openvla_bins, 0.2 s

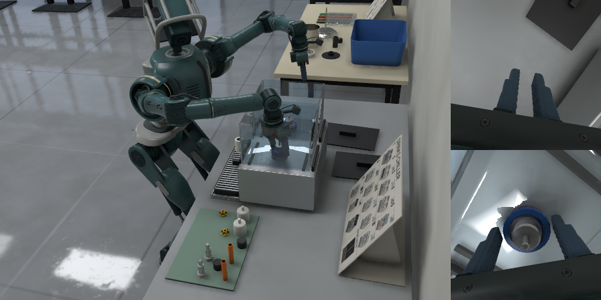R 191 -4 1743, 21 77 60, 52 43 -73, 66. L 335 -314 2106, 20 84 51, -3 52 -85, 18. Base. Camera 1158, -7 -83 -55

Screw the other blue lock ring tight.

127 128 128 122 59 85 153 128 128 128 128 128 128 41 128 128 128
